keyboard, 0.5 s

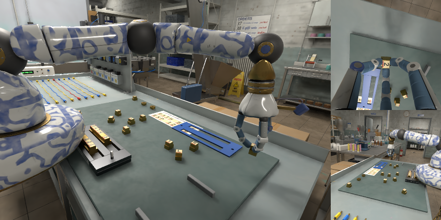R 257 254 427, 8 99 -7, -91 5 -42, 15, tips 0 -17 146, 14 10 146, -11 7 144. Base. Camera 346, 2 35 94, 100 -4 0

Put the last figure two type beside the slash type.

> a99 r15 s25 q50 j5 x15 thumb 0 3 -1 index -2 -2 -2 middle 3 -2 -2
